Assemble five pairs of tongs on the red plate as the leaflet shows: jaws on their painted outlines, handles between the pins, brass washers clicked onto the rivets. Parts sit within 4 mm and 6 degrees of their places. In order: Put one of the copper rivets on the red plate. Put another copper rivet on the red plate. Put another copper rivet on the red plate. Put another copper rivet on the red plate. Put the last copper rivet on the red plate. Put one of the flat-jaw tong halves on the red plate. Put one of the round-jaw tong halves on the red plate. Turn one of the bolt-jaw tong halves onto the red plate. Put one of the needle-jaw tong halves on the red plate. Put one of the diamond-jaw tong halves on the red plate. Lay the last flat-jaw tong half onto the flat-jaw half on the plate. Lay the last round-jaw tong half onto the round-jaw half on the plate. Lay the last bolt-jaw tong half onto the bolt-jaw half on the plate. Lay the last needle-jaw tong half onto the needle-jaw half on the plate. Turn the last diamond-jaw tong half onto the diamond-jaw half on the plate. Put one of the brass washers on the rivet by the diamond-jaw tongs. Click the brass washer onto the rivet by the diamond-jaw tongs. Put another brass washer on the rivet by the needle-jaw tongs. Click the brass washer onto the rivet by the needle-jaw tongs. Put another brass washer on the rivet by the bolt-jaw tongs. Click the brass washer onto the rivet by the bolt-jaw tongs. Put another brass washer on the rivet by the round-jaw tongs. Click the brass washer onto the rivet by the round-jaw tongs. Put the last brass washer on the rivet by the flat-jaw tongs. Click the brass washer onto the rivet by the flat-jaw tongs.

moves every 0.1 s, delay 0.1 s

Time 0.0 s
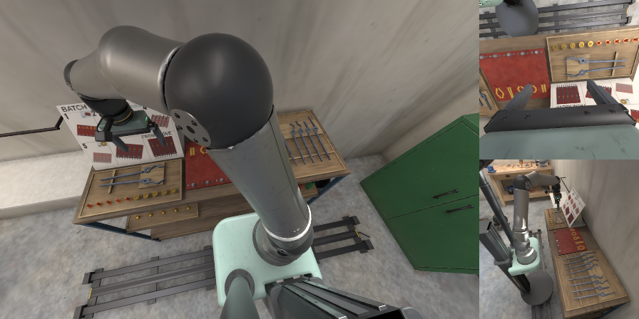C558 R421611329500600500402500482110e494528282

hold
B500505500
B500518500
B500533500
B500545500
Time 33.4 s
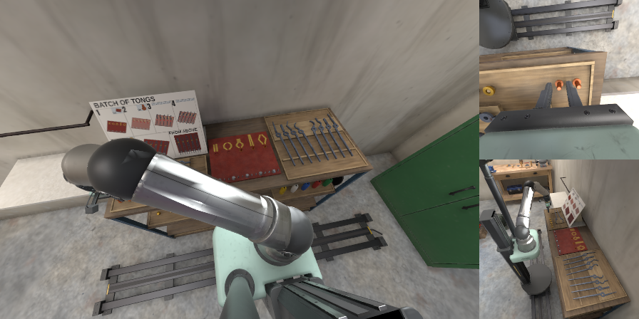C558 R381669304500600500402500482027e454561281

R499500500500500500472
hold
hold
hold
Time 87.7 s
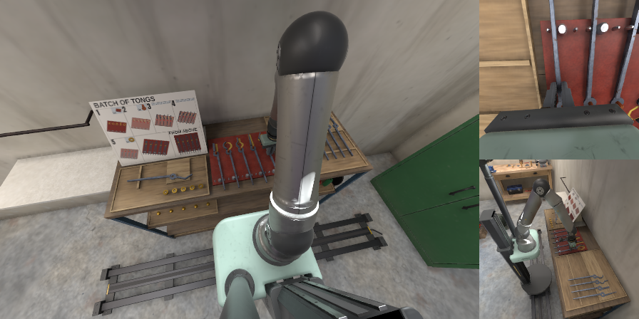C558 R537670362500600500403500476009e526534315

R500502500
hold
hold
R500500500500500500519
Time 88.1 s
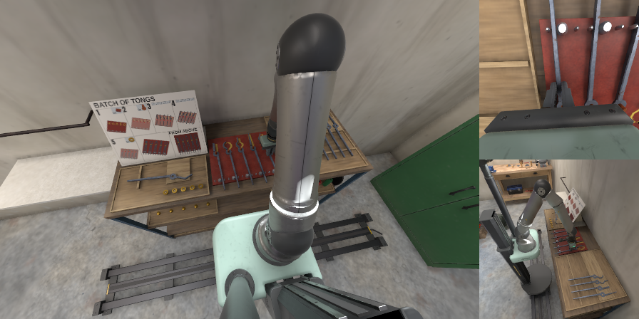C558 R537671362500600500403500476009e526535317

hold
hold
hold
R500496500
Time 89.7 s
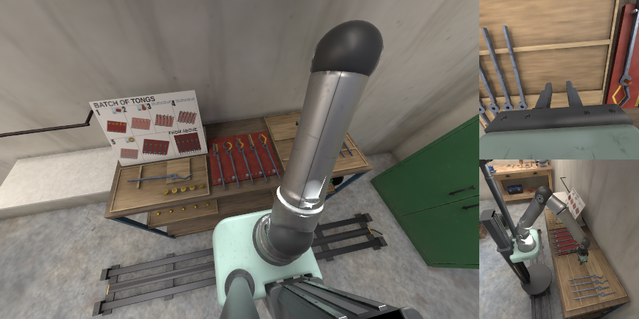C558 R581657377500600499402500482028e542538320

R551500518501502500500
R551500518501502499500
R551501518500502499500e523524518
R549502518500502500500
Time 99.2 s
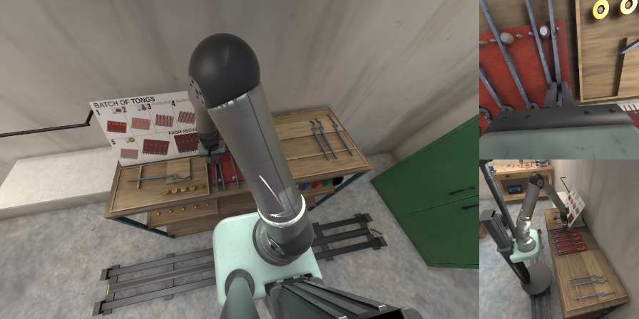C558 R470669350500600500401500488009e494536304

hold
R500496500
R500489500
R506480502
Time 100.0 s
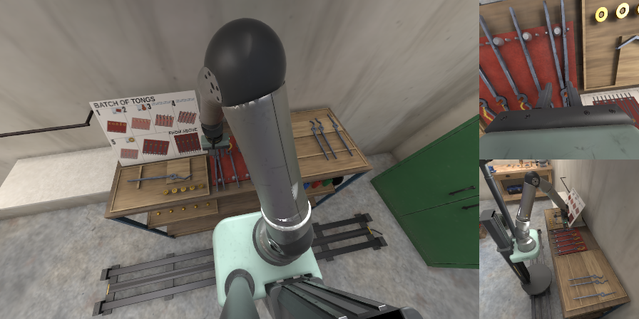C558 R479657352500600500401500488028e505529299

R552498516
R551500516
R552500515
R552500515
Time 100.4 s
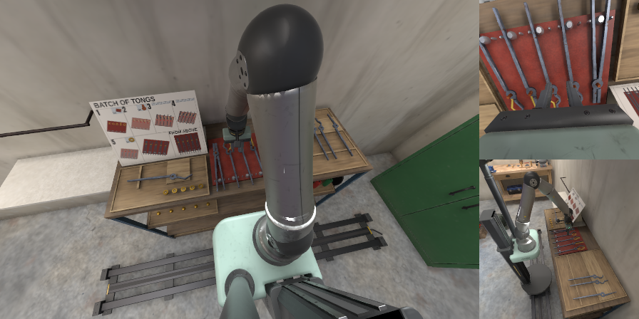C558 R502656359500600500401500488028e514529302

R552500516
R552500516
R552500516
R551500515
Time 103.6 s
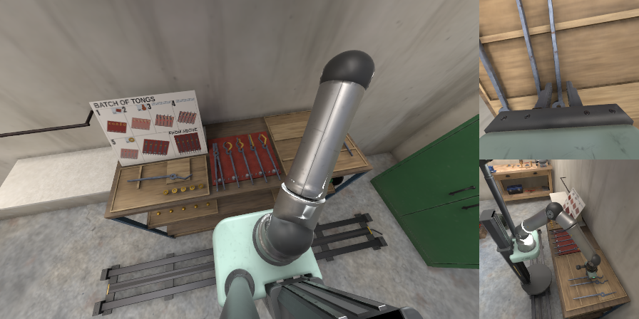C558 R603668388500600500401500488011e557554333

hold
hold
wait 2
R499493500
R497486499
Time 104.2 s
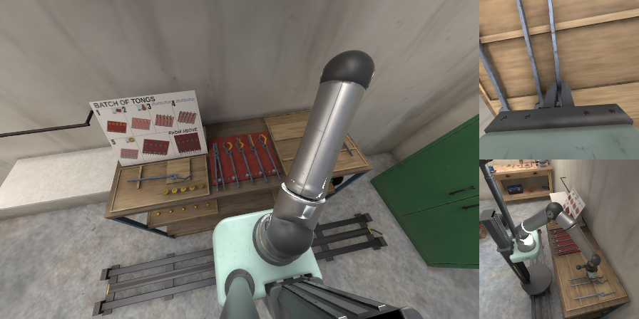C558 R602668388500600500401500488009e557554333

R489476496
R477471493
R464478489
R455489486
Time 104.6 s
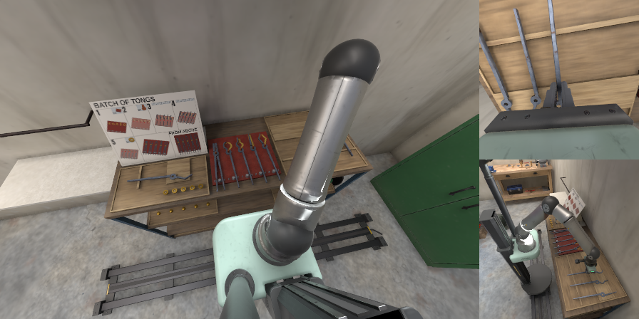C558 R595657386500600500401500488009e552547328

R451496485
R449498484e472485486
R449500485
R450500485
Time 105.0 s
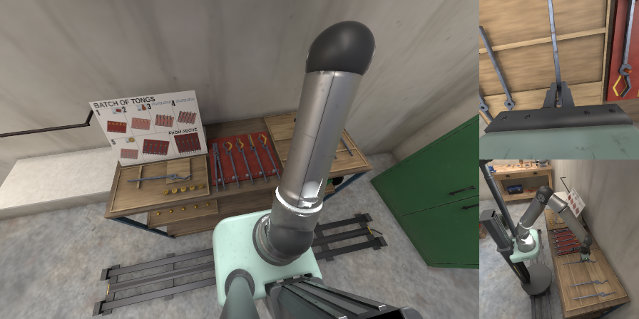C558 R573656379500600500401500488009e540538321

R451499484
R450499484
R450499485
R450500484
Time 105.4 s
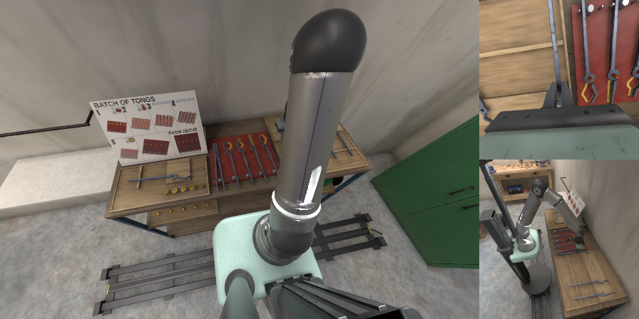C558 R548656371500600500401500488009e528532312

R450500484
R450499485
R450499485
R450499484
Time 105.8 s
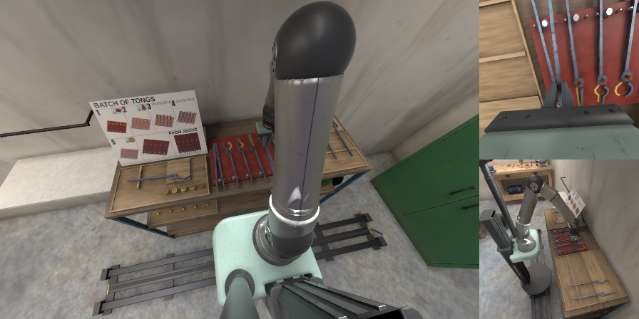C558 R528656366500600500401500488009e522530307

R450500484
R450500485
R450500485
R451501484
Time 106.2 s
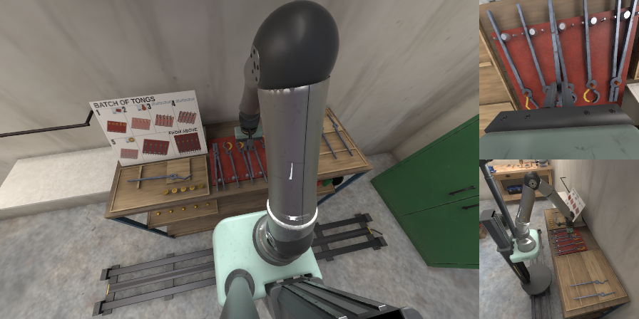C558 R506656359500600500401500488009e515528301

R455506486
R461511488
R474513492
R488512496
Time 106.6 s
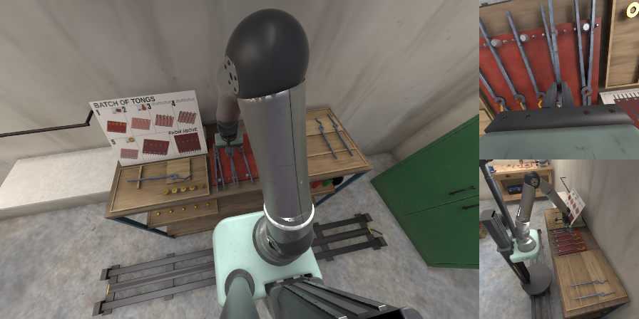C558 R487660353500600500401500488009e506530301

R497507499
R500502500
hold
hold
R500505500
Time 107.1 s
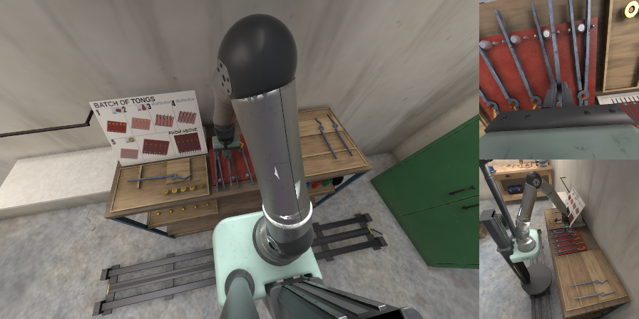C558 R486662352500600500401500488009e504531302

R500510500
R500510500
R500507500
R500506500
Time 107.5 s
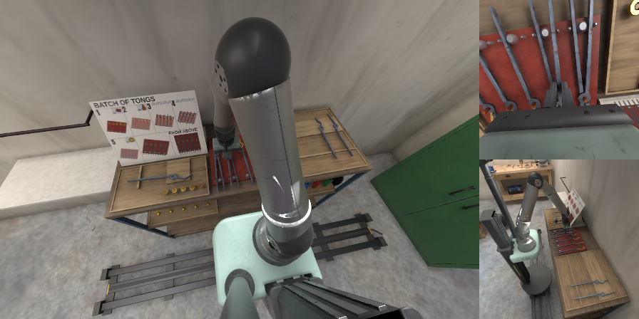C558 R486666352500600500401500488009e503532304

R500506500
R500505500
R500504500
hold
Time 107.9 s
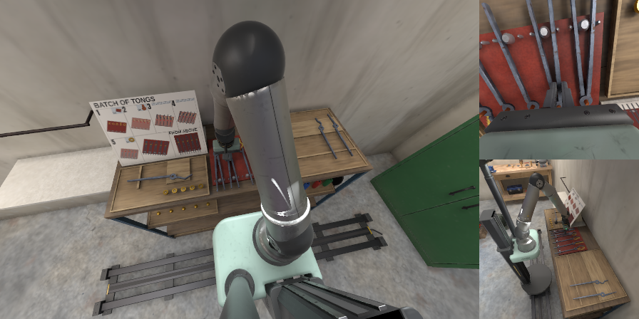C558 R486668352500600500401500488009e502534306

R500501500
hold
hold
hold
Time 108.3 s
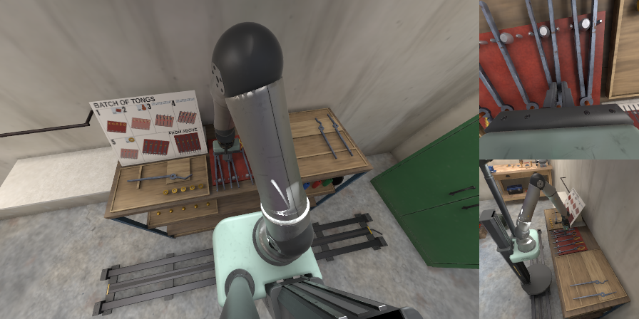C558 R486669352500600500401500488009e502534307

R500500500500500500519
hold
hold
hold
R500496500
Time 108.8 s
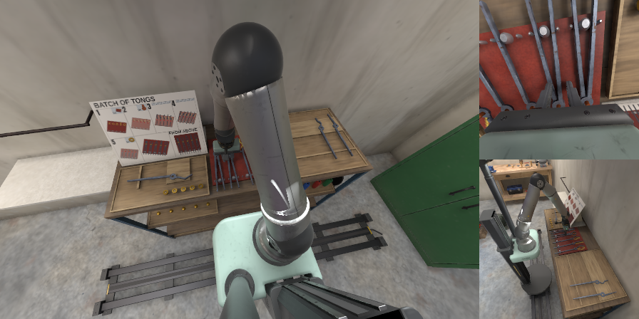C558 R486669352500600500401500488028e502534307

R500490500
R505481501
R514472504
R527472508
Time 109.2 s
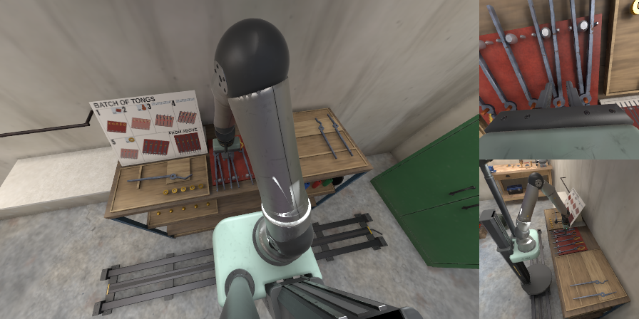C558 R486665353500600500401500488028e504532304

R540482512
R548492514
R550498515
R550500515e513502509
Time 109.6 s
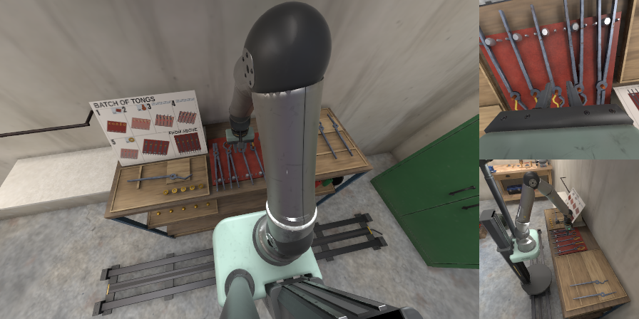C558 R503656357500600500401500488028e514528300

R550500515
R550500515
R551500516
R550500515
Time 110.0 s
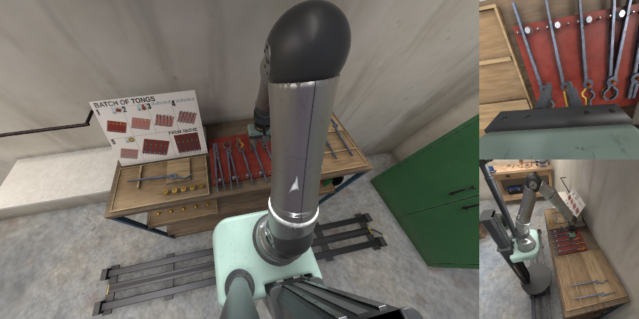C558 R525656364500600500401500488028e520529305

R549500515
R550500515
R550500515
R550500515
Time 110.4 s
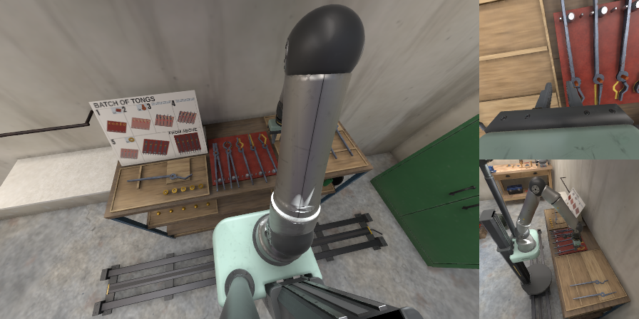C558 R547656371500600500401500488028e529532311

R550501515
R550500515
R550500515
R550500515
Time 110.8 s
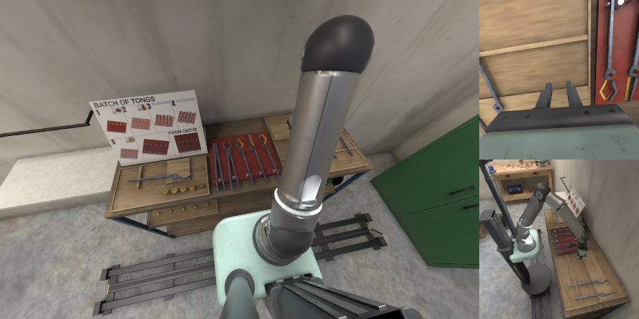C558 R570656377500600500401500488028e538536318

R550500515
R549500515
R550501516
R548503515
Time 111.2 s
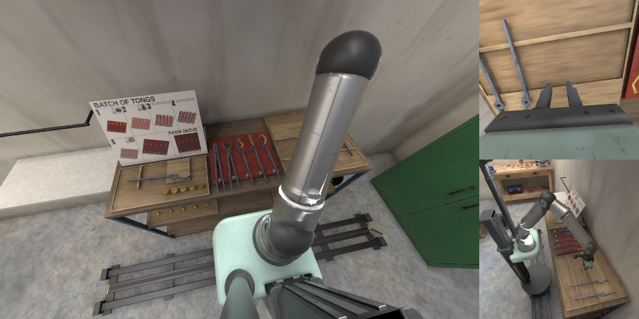C558 R595656385500600500401500488028e552546327

R544507513e523523516
R534510510e518521514
R519512506
R508509502
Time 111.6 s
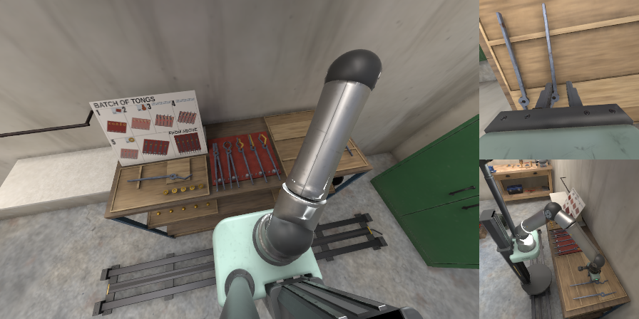C558 R611659389500600500401500488028e559553332

hold
hold
hold
R500506500
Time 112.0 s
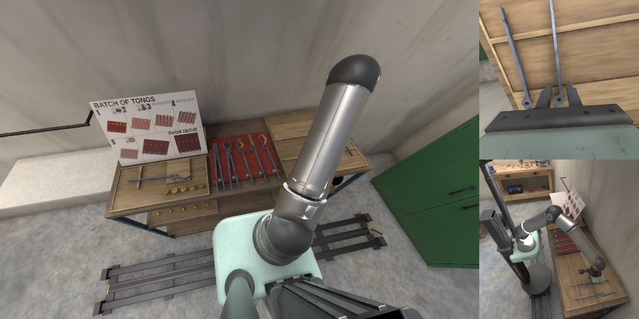C558 R613661390500600500401500488028e561555333

R500512500
R499514500
R499512500
R500509500
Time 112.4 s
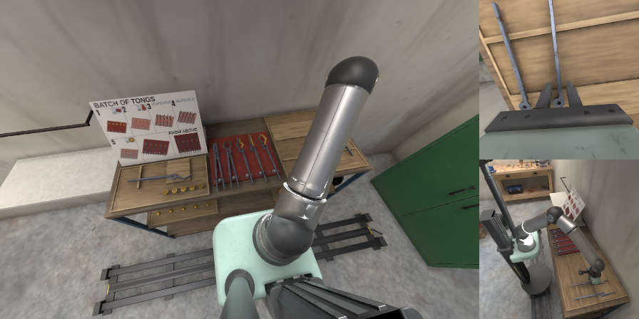C558 R613665390500600500401500488028e562557334

R500506500
R500502500
hold
R500500500500500500472
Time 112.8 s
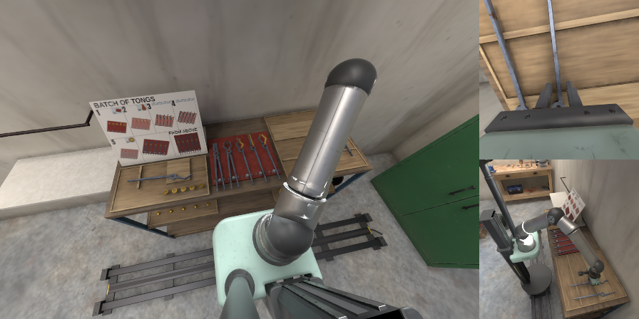C558 R613668390500600500401500488028e562558335

R500500500
hold
hold
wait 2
R500493500
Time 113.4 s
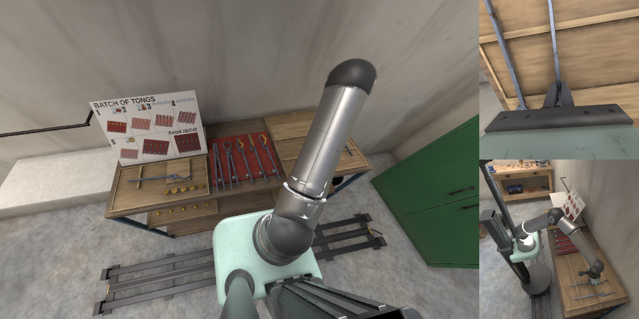C558 R613668390500600500401500488009e562558335

R497484499
R486475496
R474471492
R461479487
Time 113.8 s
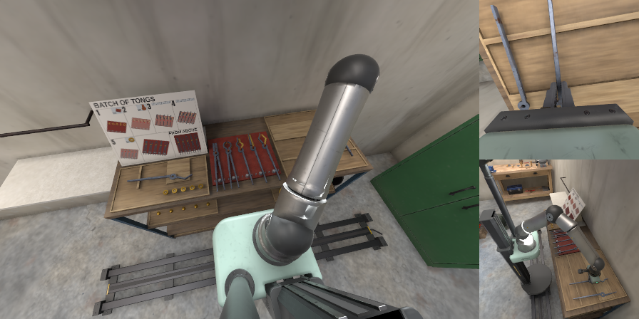C558 R610662389500600500401500488009e559554332

R452490485
R448497484
R447498483
R448499483
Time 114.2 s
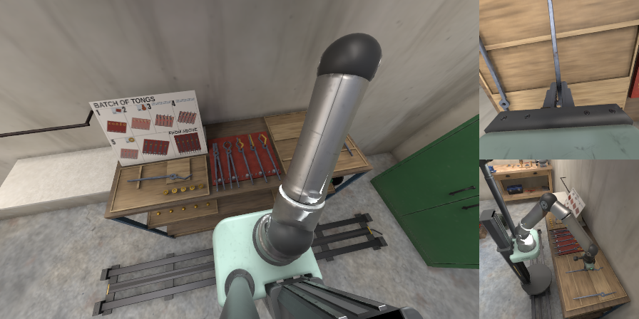C558 R590656383500600500401501488009e548543325

R448500484
R448500484
R448499484
R448499483
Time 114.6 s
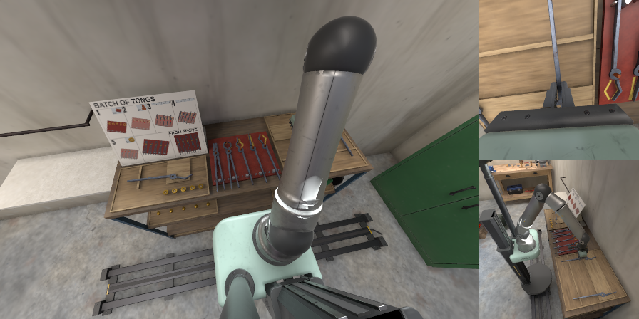C558 R567656376500600500401500488009e537535317

R448499483
R447499484
R447500484
R448500484
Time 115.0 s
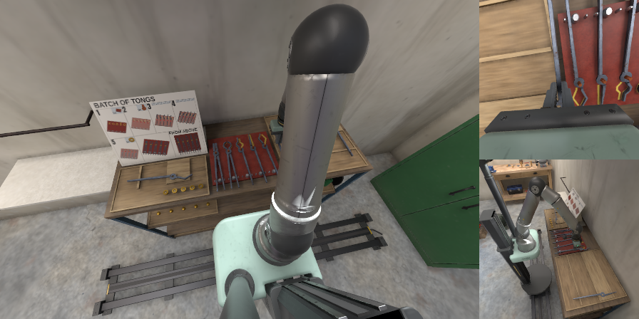C558 R544656369500600500401500488009e527531309

R449499483e479495485
R448500483
R448501484
R452505485
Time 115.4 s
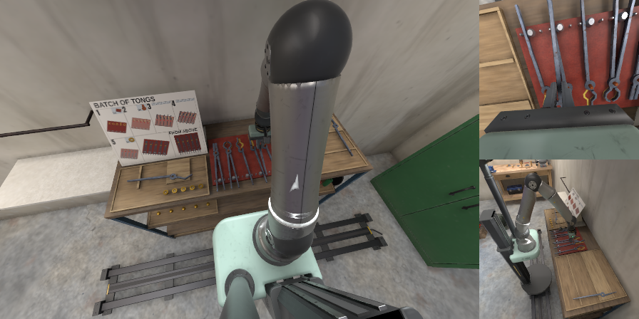C558 R517656360500600500401500488009e517528302

R458510486
R472513492
R487513496
R496508499
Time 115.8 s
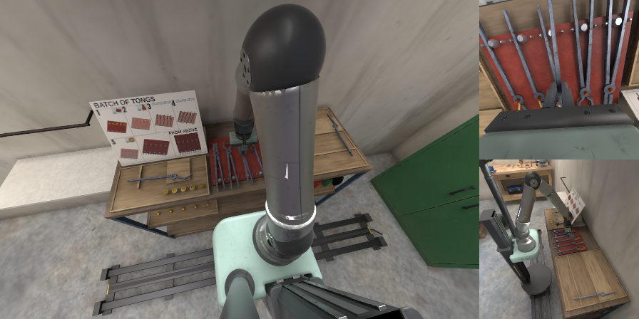C558 R503660356500600500401500488009e511529302

hold
hold
R501505500
R500511499
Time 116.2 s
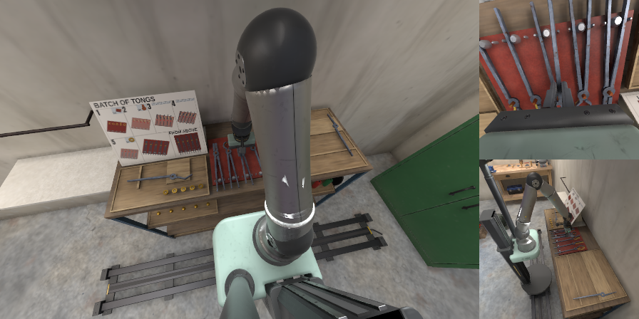C558 R501662356500600500401500488009e510530304

R500510500
R500507500
R500505500
R500506500
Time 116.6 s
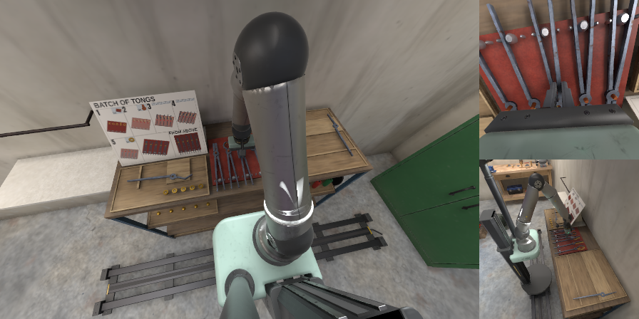C558 R501667356500600500401500488009e509532307

R500505500
R500503500
R500501500
R500501500
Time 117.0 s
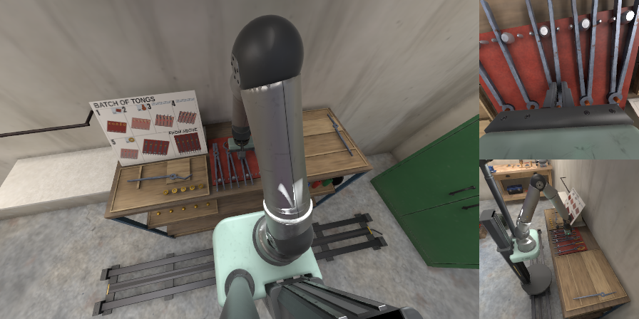C558 R501669355500600500401500488009e509533309

hold
hold
hold
R500500500500500500519
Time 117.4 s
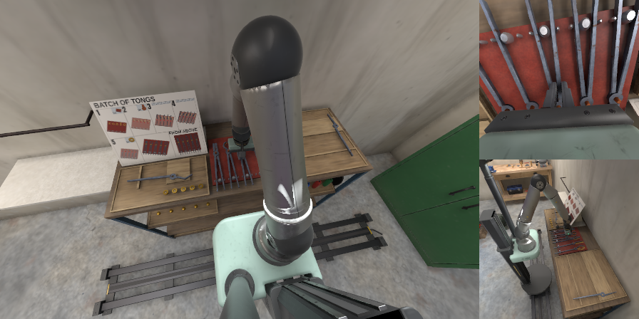C558 R501669355500600500401500488009e508533309

hold
hold
hold
R501496500
R501489500
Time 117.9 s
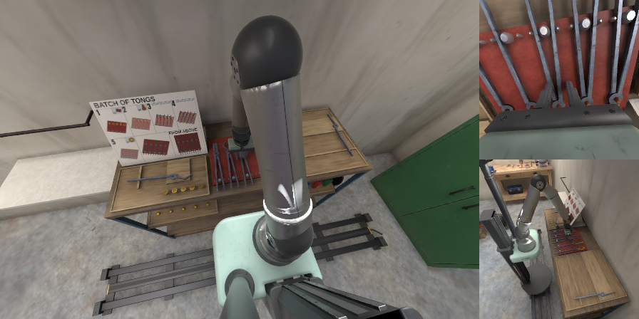C558 R501669355500600500401500488028e508533309

R506480501
R515471504
R528472509
R542483513
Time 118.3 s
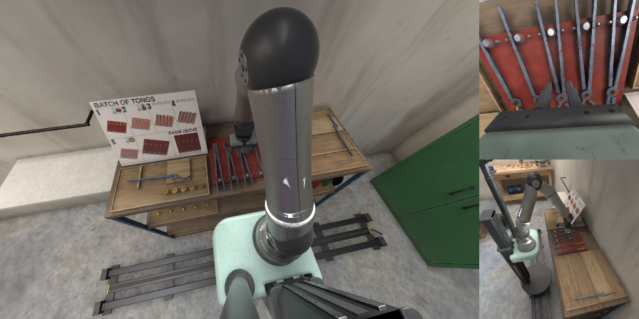C558 R505661356500600500401500488028e512529303

R550493515
R552498515
R552500515
R552500516
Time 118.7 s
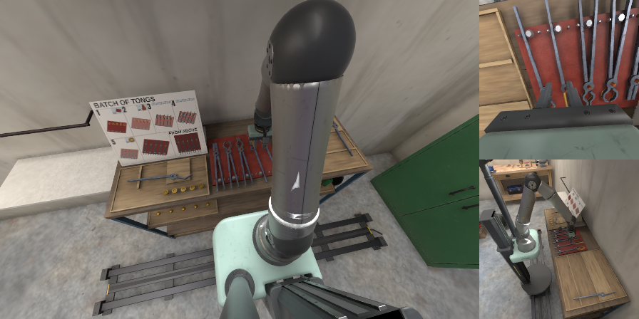C558 R525656362500600500401500488028e521528304

R552500515
R552500515
R551500516
R551500515
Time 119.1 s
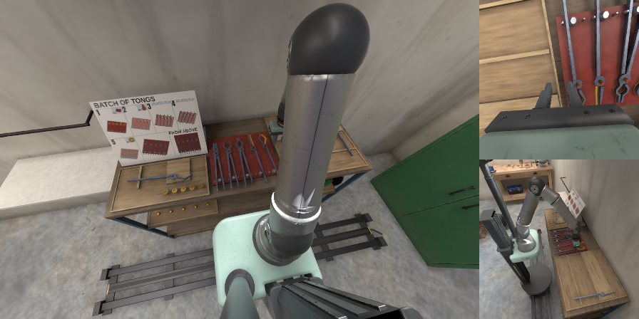C558 R549656369500600500401500488028e529531310

R552500515
R552500515e519513518
R552500516
R551500516
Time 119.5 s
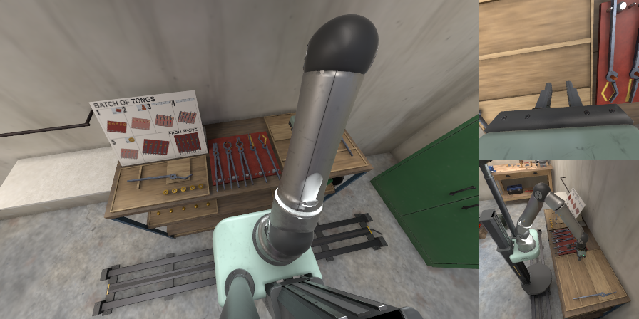C558 R572656376500600500401500488028e538536318

R552500515
R552500515
R551500515
R551500515
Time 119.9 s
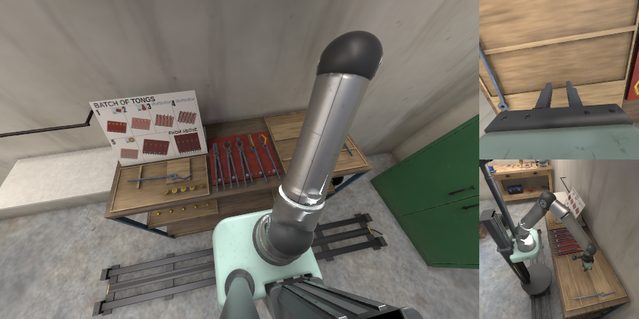C558 R595656383500600500401500488028e550544325

R552501516
R552501516
R550503515
R546507513
